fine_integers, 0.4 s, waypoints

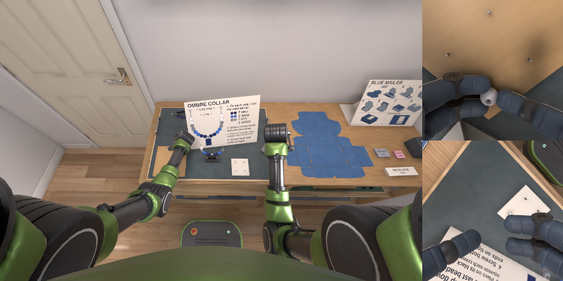R 480 -273 1028, -1 0 -100, -74 67 0, 20, tips 0 -19 129, 12 18 131, -12 18 131. L 581 181 817, 0 0 -100, 75 66 0, 5, tips 0 11 128, 12 -11 130, -12 -10 130. Base. Camera 100 0 1769, 50 1 -87, 1 -100 0
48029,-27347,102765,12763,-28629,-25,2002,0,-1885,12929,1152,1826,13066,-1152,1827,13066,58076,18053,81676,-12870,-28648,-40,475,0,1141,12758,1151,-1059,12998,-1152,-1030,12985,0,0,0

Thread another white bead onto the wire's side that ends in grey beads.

48025,-27338,102770,12765,-28631,-22,2034,0,-1906,12939,1151,1815,13092,-1151,1815,13092,58012,18028,83237,-12865,-28630,-4,0,0,777,12648,1151,-688,12827,-1151,-855,12871,-8,-1,0
